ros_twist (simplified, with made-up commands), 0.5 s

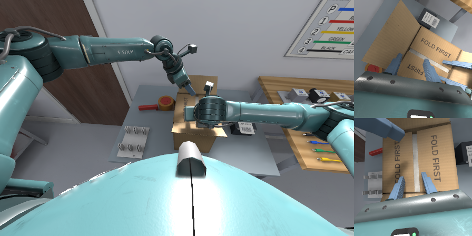R 433 -44 277, 57 9 -82, 13 -99 -2, 44. L 546 -17 326, 17 -50 -85, -96 -29 -2, 56. Base. Head 5 52. Camera 104 6 683, 61 5 -79, 8 -100 0

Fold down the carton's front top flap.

right_twist: {linear: {x: 0.000, y: 0.000, z: 0.000}, angular: {x: 0.00, y: 0.00, z: 0.00}}
right_gripper: {position: 0.045}
left_twist: {linear: {x: 0.098, y: 0.005, z: 0.051}, angular: {x: 0.11, y: 0.04, z: -0.47}}
left_gripper: {position: 0.110}
cmd_vel: {linear: {x: 0.000, y: 0.000}, angular: {z: 0.000}}
head: {pan: 0.00, tilt: 0.00}
